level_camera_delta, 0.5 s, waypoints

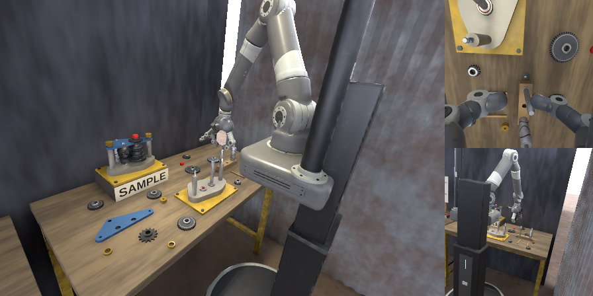R 27 405 1021, -4 100 3, -78 -5 62, 30, tips 0 -28 158, 30 120 161, 0 26 160, -30 119 162. Base. Camera 589, 3 37 93, 100 -9 0

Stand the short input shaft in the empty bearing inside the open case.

R515528577501500500499t500500500i500506495m500499500r500506494 B500500500
